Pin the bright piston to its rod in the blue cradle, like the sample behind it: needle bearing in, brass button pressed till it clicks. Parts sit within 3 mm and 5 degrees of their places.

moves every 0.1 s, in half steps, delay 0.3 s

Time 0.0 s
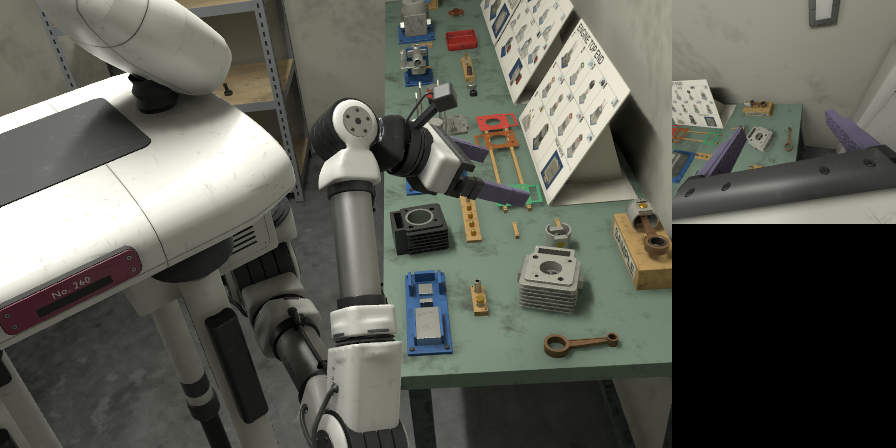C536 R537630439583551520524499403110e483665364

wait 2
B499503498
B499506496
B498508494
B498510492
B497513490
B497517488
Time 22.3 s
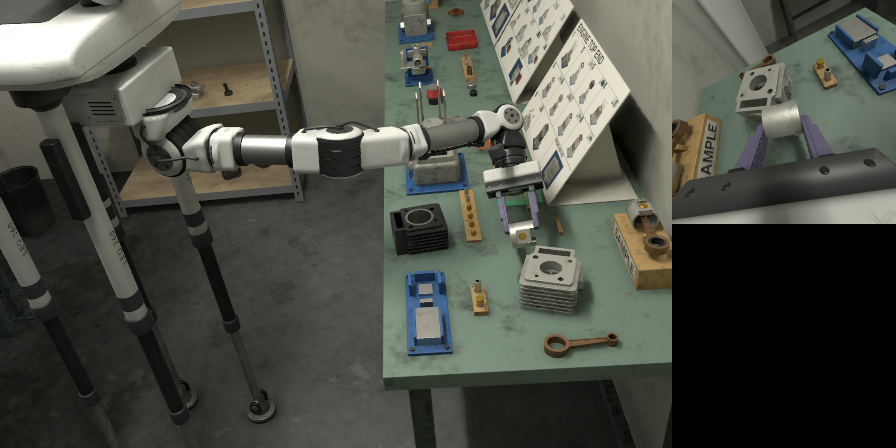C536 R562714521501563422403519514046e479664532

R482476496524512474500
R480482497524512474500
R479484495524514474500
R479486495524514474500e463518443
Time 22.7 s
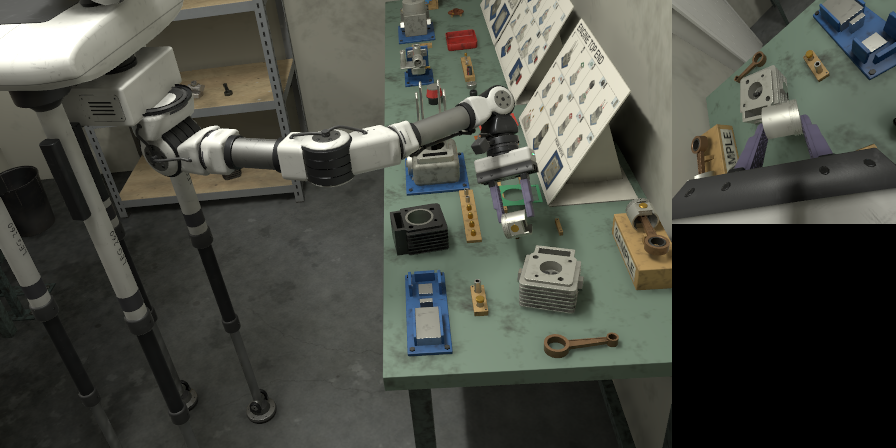C536 R559707521507575434410533528046e474660519

R479488495524514474500
R477490494524514474500
R474492493523514474500
R474494493524512474500
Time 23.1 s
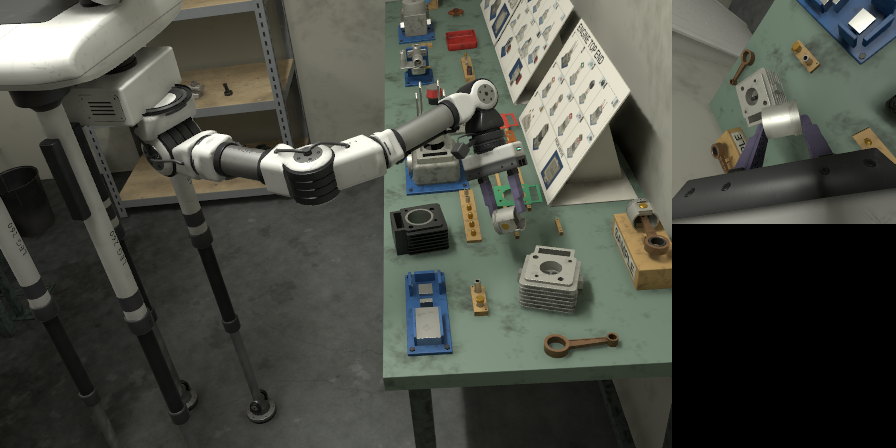C536 R555703520517583447421543543046e466661506

R474496493524512474500
R470498491524514474500
R471500493524514474500e449570468
R471502493524512474500e454604486
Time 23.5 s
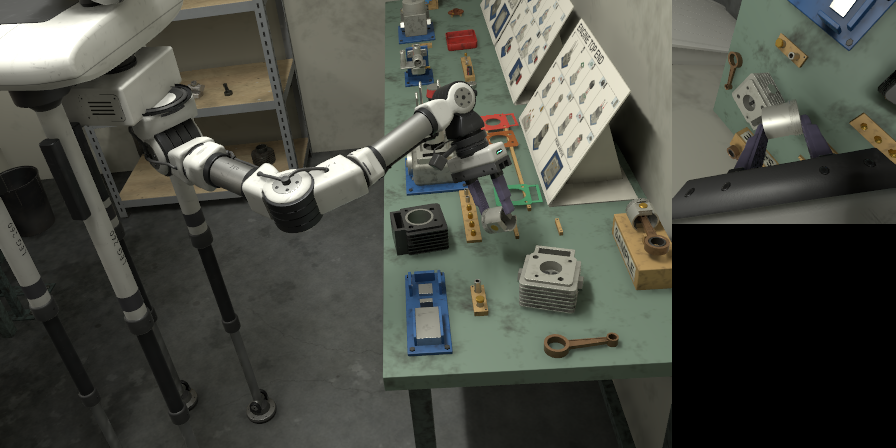C536 R550701519529587460435549559046e457667495

R469506492523512474500e454628504
R466506491523514474500e455628517
R465508489523514474500e452620525
R464510487524514474500e451610531
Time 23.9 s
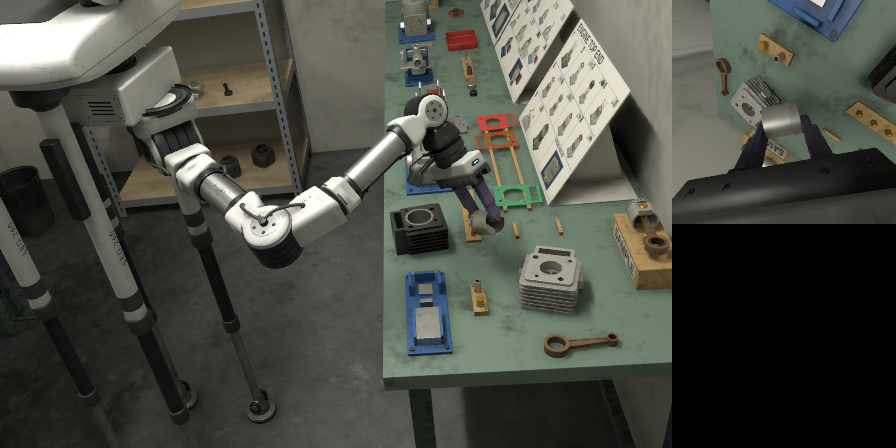C536 R544701517543586473451547573046e446681488

R464512487524514474500e447604537
R462512488523514474500e445598542
R462512488522512473500e442592549
R459514487524512472500e438586553
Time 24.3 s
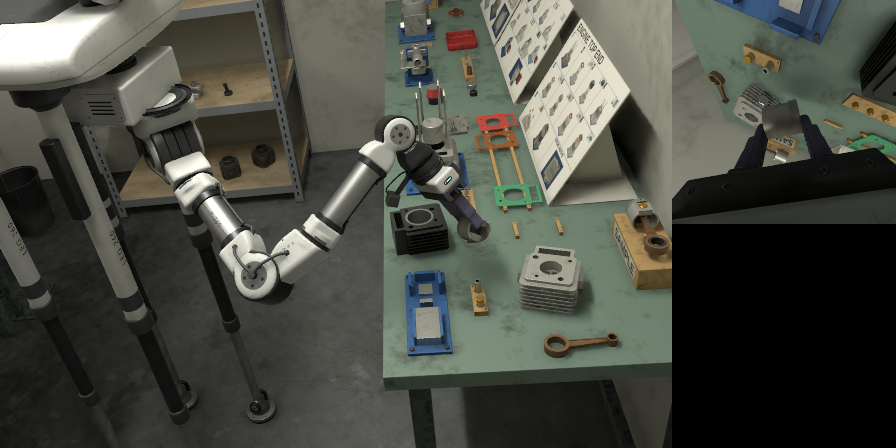C536 R537702514557581483467541585046e436707493

R459516486524514474500e435580557
R459518486524514474500e433574562
R456520485524514474500
R456522485524512474500
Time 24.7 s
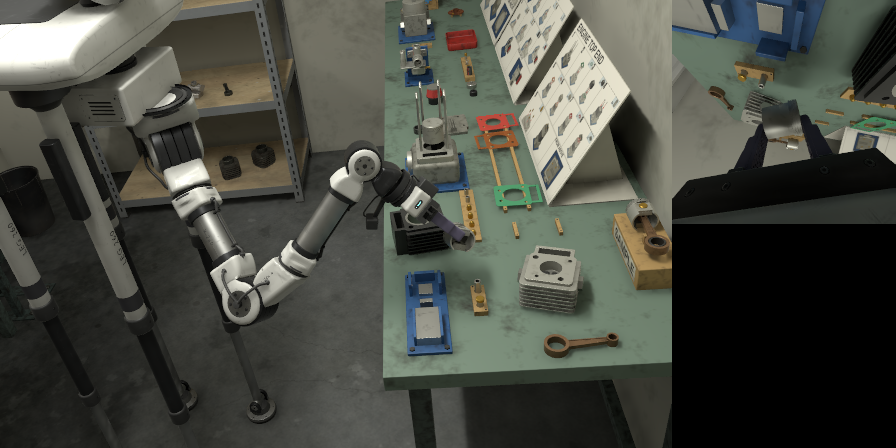C536 R528704512570570490483531594046e424726503

R453524484524512474500
R456524485523512474500
R461522487518512479500
R471518488512508485500
